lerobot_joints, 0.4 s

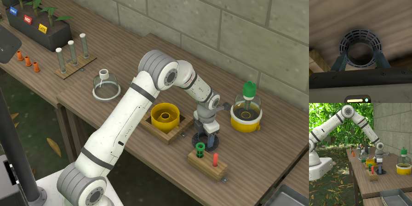R joints -17 50 96 0 34 16, 609 165 21, 0 0 -100, 0 -100 0, 59. Torso joints 551. Camera -85 -791 1371, 32 64 -70, 88 -48 -4
{"j1.pos": -16.7, "j2.pos": 50.1, "j3.pos": 95.5, "j4.pos": 0.3, "j5.pos": 34.2, "j6.pos": 16.4, "grip.pos": 54, "t1.pos": 550.6}

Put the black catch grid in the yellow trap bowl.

{"j1.pos": -20.5, "j2.pos": 42.4, "j3.pos": 97.6, "j4.pos": 0.3, "j5.pos": 39.7, "j6.pos": 20.3, "grip.pos": 48, "t1.pos": 550.7}
